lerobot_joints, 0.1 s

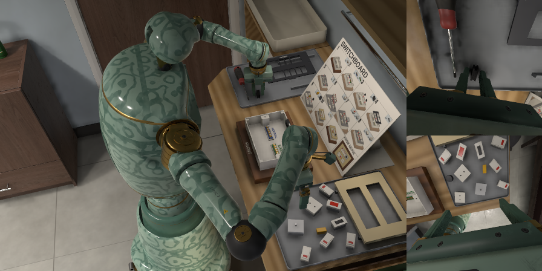R joints 84 76 -63 128 138 -126 95, 384 -337 197, 0 0 -100, 0 -100 0, 110. L joints 64 54 -69 110 102 -108 -15, 453 269 27, 0 0 -100, 98 -21 0, 24. Torso joints 268. Base. Camera 85 -1005 1242, 6 67 -74, 97 -21 -11
{"right_j1.pos": 83.6, "right_j2.pos": 76.4, "right_j3.pos": -63.0, "right_j4.pos": 128.2, "right_j5.pos": 137.8, "right_j6.pos": -125.6, "right_j7.pos": 95.5, "right_grip.pos": 100, "left_j1.pos": 64.3, "left_j2.pos": 54.4, "left_j3.pos": -68.8, "left_j4.pos": 110.5, "left_j5.pos": 102.2, "left_j6.pos": -107.7, "left_j7.pos": -15.2, "left_grip.pos": 22, "t1.pos": 267.6, "forward.pos": 0.0, "left.pos": 0.0, "turn_left.pos": 0.0}

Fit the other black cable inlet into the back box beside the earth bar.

{"right_j1.pos": 83.6, "right_j2.pos": 76.4, "right_j3.pos": -63.0, "right_j4.pos": 128.2, "right_j5.pos": 137.8, "right_j6.pos": -125.6, "right_j7.pos": 95.5, "right_grip.pos": 100, "left_j1.pos": 64.4, "left_j2.pos": 54.5, "left_j3.pos": -68.8, "left_j4.pos": 110.5, "left_j5.pos": 102.3, "left_j6.pos": -107.8, "left_j7.pos": -15.2, "left_grip.pos": 0, "t1.pos": 267.6, "forward.pos": 0.2, "left.pos": -0.2, "turn_left.pos": 0.0}
